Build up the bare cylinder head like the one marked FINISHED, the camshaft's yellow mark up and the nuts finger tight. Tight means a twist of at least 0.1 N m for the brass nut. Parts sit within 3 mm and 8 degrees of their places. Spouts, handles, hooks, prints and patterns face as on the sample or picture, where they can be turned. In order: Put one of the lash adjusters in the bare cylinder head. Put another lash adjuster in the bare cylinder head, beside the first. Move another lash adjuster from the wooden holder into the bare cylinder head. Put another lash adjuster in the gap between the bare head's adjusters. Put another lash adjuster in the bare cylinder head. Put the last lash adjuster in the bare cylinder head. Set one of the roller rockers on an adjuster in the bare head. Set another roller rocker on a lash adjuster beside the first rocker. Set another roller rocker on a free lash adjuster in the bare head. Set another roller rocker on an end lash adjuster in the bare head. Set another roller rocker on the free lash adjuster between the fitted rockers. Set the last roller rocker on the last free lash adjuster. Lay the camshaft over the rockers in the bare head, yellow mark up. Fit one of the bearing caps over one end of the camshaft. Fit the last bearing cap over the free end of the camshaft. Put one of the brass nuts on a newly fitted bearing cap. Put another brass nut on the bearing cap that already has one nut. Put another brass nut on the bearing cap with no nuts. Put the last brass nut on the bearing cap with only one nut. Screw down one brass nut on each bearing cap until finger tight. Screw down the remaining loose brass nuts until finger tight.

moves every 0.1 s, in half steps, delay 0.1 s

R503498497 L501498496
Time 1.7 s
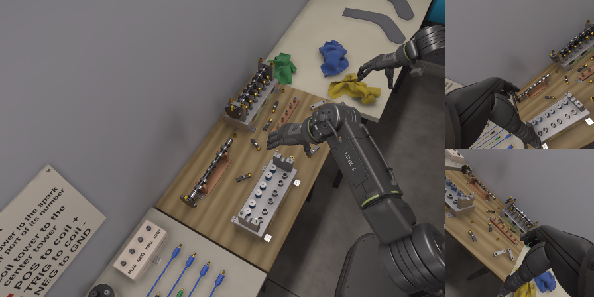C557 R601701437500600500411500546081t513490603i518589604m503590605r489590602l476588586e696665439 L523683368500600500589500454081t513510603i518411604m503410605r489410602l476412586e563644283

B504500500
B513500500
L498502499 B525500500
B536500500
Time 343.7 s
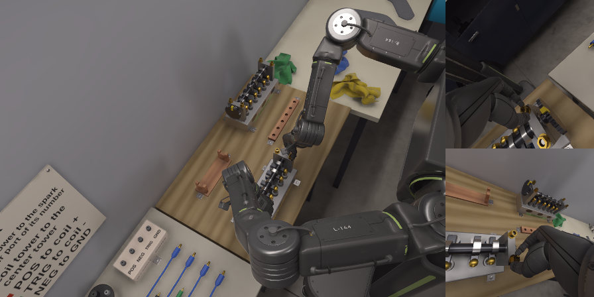C557 R530736395508598481460521589006t511525604i513551605m506537552r492535547l482535542e566647437 L498736339482598510415480549007t513475604i513449605m505462553r491464547l482465542e506651289

R500498497500372500500t501495500m500499503l500499502e534488543 L503498505499376502500t500505500m500503504r500501503
R501500496500368500500t501497500m499499507r500498504l501498505e545508559 L503498505500374500500t500503500m500501506r500501506l501502505
R503500497499366502500i500502500m499500504r500499505l500499502e549518560 L501498506501374498500i500498500m500500503l500501502e515516440
R503498497499366502500m500500502e545516552 L501498506500374500500m500500502l501502503
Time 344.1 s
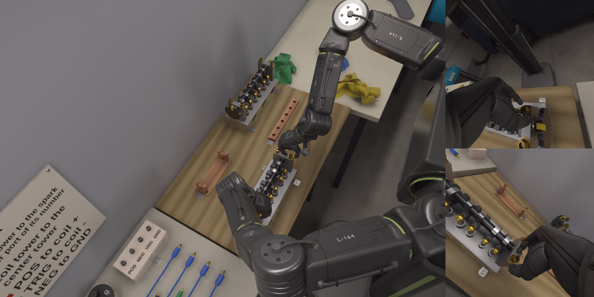C557 R530736394520598492410522537014t513520604i512557605m505536557r492534551l482533546e571645443 L498736340479598495404479480013t513479604i512443605m505464558r491466551l482466546e507652282

R503498497499368502500m500500502l500500501e540514543 L499498504500374500500m500500502r500500502l501501502e520516437
R504498495499370502500m500499503e532512534 L500498503502376501500m500500502r500500502l501501502
R504500495499372502500r500500501e521514522 L499498502502376501500m500500502e525510443
R504498495499374502500m500500502l500500501e510508510 L499498502502378501500m500500502l500500501
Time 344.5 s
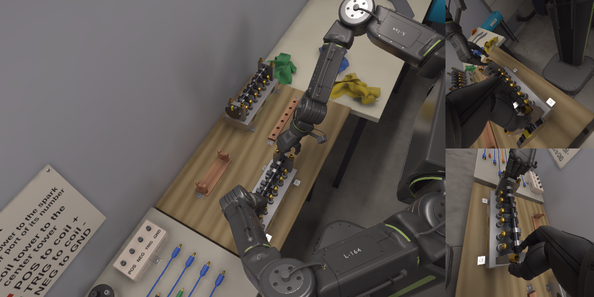C557 R531736394520598509410522462014t513521604i513558605m505535560r492533554l482533547e578647451 L498736340487598482443478421014t513479604i513442605m505464560r491466554l482468549e511653271

R503498497497374503500m500501501l500500501e505530507 L499498502503378500500r500500501e520514457
R503498497497372503500l500500501 L499498502503378500500m500500502
R507500498497368500500m500501501l501500502 L499498502503376500500m500499501r500501501
R508498499497366500500 L499496502502374501500
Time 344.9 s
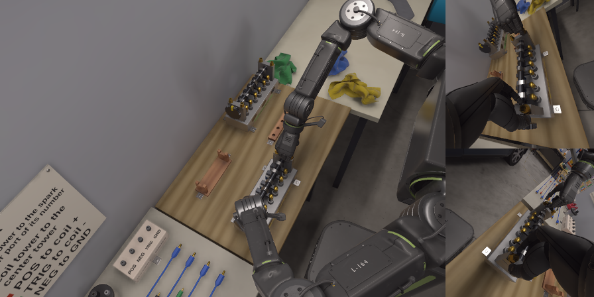C557 R530736394509598520459522411014t513521604i513558605m505536562r492533555l482533548e580651453 L497737340502598478511478403014t513479604i513442605m506464562r491466555l482468550e515655263

R510498498497366500500 L497498500502372501500
R508498499497366500500e466534465 L497498497502372501500
R508498499499366502500e455514453 L497498497500370503500
R507498501500366500500e452498448 L497498497500372503500
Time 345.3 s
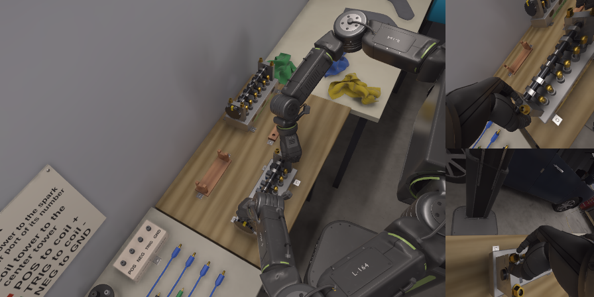C557 R531736394492598519535521409014t513521604i513558605m505536562r492533555l482533550e577660450 L497736340517598486574478436014t513479604i513442605m506463562r491467556l482468550e516657262

R507500503500366500500e445470437 L500498497500372503500e476518545
R506498505500366500500e449462436 L503498497500372503500e471502559
R503496505502368501500e455452435 L504498495499374502500e465474575
R503498505502402501500e466464449 L504498495499406502500e470470566
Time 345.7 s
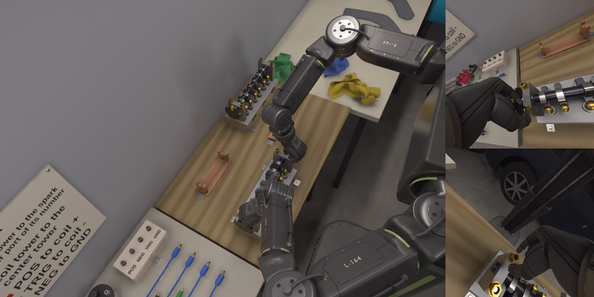C557 R531736394481598507590521461014t513521604i513558605m505536562r492533555l482533550e568656441 L497736339521598502598479505014t513479604i513442605m506463562r491467556l482468550e512660268

R502498504502444501500 L503496497499446502500
L503498500
R504500501
R504500501500500500500
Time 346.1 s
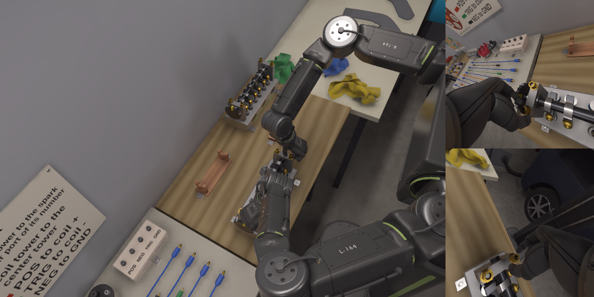C557 R531736394479598501598521494014t513521604i513558605m505536562r492533555l482533550e564652435 L497736339519598508591479536014t513479604i513442605m506463562r491467556l482468550e509656275

hold
Rt500504500i500496500 Lt500496500i500504500
R504502501i500495500 L503502500498502499500i500505500e495494509
R504504501t500504500i500495500 L503504500t500496500e498490512
R504504501t500504500i501495500 Lt500496500i501505500
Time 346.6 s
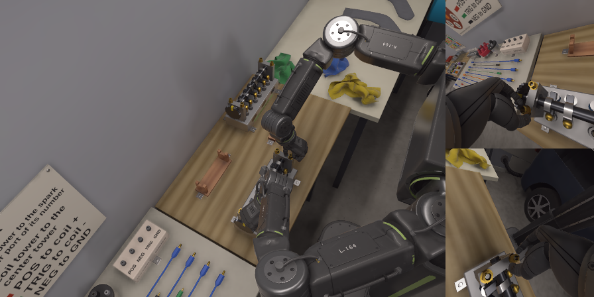C557 R531737394479598501598521493010t513523604i513555605m505536562r492533555l482533550e564652435 L497737339519598508591479536010t513477604i513445605m506463562r491467556l482468550e509656276

R504502501501504498500i501495500 L503500500499504502500i501505500
R503500500501514498500t500503500i501495500 L503498503499512502500t500497500i501505500
R503500500500526500500t500499500i500495500 L503498503500526500500t500501500i500505500
R501500498500544500500t500502499e507502511 L503498503500542500500t500497499i500503499
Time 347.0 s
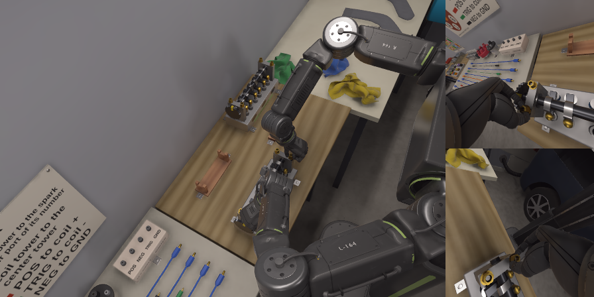C557 R532737394480598502597520491005t513526604i514550606m505536562r492533555l482533550e564653435 L497737339520598506592479533005t513474604i514450606m506463562r491467556l482468550e509655277

R501500498500564500500t501512496i502488495m500500499r500501499l500500499 L503498503500562500500t501487496i502513495m500500499r500499498l500499499
R500500497500586500500t503523492i504480490m500500497r500500498l500500498e515496523 L502500504500582500500t502478491i504522489m500500497r500500497l501500498
R500500497499600502500t503527489i505475486r500500497 L502498507501596498500t502475490i505525487e520510450
R500498497500608503500m500500497l500500498 L503498505501604498500m500500497r500500498l501499498
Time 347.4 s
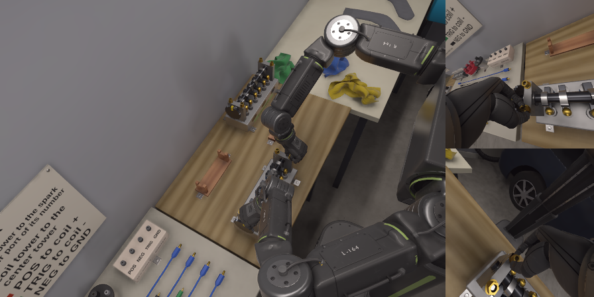C557 R532737394482598509589520458003t512527604i514548605m505537561r492534554l482533549e566653438 L497737339521598500598479502003t513473604i514451605m506463561r491466554l482467549e510654273

R498498499500612500500i505476488m500500497r500500498l500500498 L503498505500608500500t503476490m500500497r500500498l501500498e522514454
R497498500500614500500t504526489i505477488r500500498 L505498504500608500500r500500498
R497498500500614500500m500500497r500500498l501500498 L506498505500608500500t504475489m500500497r500500498l500500498e514504473
R497500500499614502500e527476527 L506498502501608498500e507504482
